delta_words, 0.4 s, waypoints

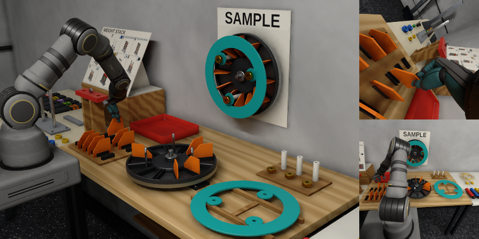R -265 531 1633, 20 97 15, -61 0 79, 0, tips 13 32 105, 18 44 106, 4 46 105. Base. Camera 1430, -1 31 95, 100 4 0

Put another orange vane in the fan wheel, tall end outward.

R right 20 up 73 near 18 cw 17 tipleft 1 close 1t501507497i500499498m500498499 B500500500
